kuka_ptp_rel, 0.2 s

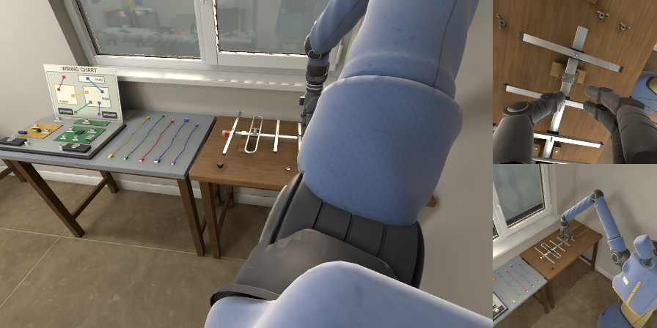R joints 5 131 -66 100 -29 35 -31, 242 -948 125, -4 6 -100, -52 85 8, 33, tips 0 -29 177, 15 27 178, -15 26 178. Torso joints 588. Base. Head -63 40. Camera 91 -86 653, 35 -68 -65, -89 -45 0

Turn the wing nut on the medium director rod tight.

PTP_REL {A1 0.20, A2 0.83, A3 -0.25, A4 2.17, A5 0.58, A6 -1.08, A7 2.65}
GRIP(31.8)
